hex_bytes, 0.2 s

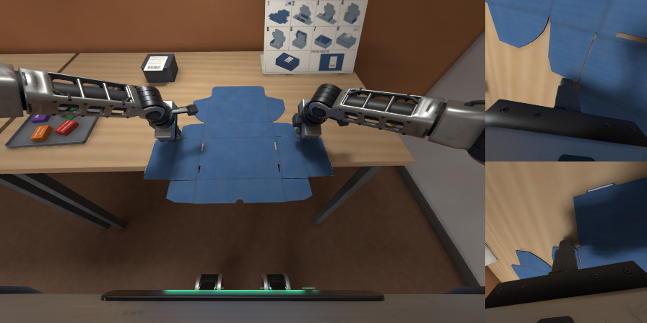R 197 466 458, 1 90 43, 2 43 -90, 0. L -225 466 450, -3 90 43, 2 43 -90, 0. Base. Head 0 55. Camera 481, 0 82 58, 100 0 0

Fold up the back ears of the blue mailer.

8137F97EA800800800FFE7EB7FF7E9800800800FFF800800800800800
